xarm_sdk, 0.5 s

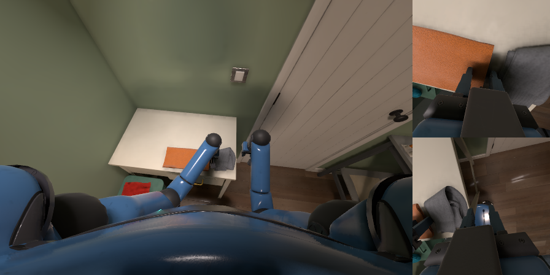R 438 -222 935, 13 -1 -99, -9 -100 0, 34. L 428 -1 868, -1 11 -99, -7 -99 -11, 40. Base. Head 1 58. Camera 99 1 1649, 53 1 -85, 2 -100 0
right.set_servo_cartesian([438.4, -222.2, 934.8, 179.9, -7.7, -5.3])
right.set_gripper_position(308)
left.set_servo_cartesian([427.7, -0.8, 868.4, -173.7, 0.9, -3.9])
left.set_gripper_position(363)
base.move(0.0, 0.0, 0.0)
head.move(1.4, 58.0)

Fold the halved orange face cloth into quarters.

right.set_servo_cartesian([438.3, -222.0, 934.9, 179.9, -7.7, -5.3])
left.set_servo_cartesian([428.8, -1.8, 860.2, -173.7, 0.8, -3.9])
